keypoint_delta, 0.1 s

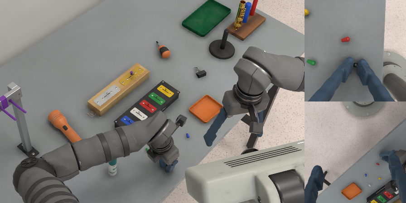R 277 973 696, 0 100 0, -97 0 -26, 124. L 130 1234 758, 19 97 17, 66 0 -75, 8. Camera 1252, 5 77 63, 100 -7 0

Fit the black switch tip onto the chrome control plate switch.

L500498500495500506505500494
